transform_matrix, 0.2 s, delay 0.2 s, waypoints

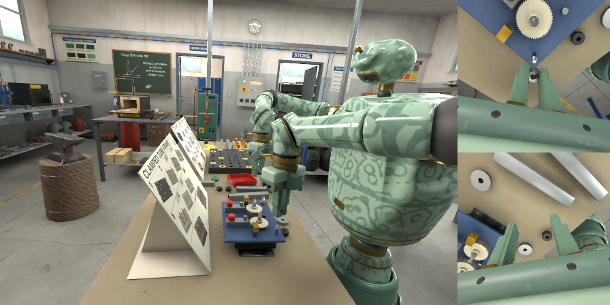R 443 -103 977, 0 1 -100, -64 -77 -1, 45. L 447 176 976, -1 2 -100, -87 -49 -1, 14. Base. Camera 635 649 1264, -9 -96 -27, -100 8 5
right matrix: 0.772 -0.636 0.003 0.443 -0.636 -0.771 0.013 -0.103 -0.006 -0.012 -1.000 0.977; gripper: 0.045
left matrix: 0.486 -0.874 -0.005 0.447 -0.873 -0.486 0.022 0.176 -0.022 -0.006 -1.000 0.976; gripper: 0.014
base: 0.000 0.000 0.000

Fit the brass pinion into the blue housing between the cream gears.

right matrix: 0.628 -0.778 -0.001 0.409 -0.778 -0.628 0.007 -0.225 -0.006 -0.004 -1.000 0.955; gripper: 0.052
left matrix: 0.481 -0.877 0.004 0.446 -0.877 -0.481 0.017 0.174 -0.013 -0.011 -1.000 0.955; gripper: 0.000
